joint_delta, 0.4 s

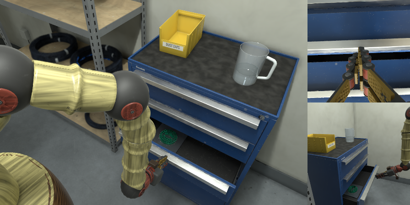R joints 34 48 58 80 -33 -61 -4, 566 -207 164, 82 1 -57, -1 100 0, 0. Torso joints 264. Camera 56 -466 1081, 61 38 -70, 54 -84 1

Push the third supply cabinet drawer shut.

R515655492375494483484500
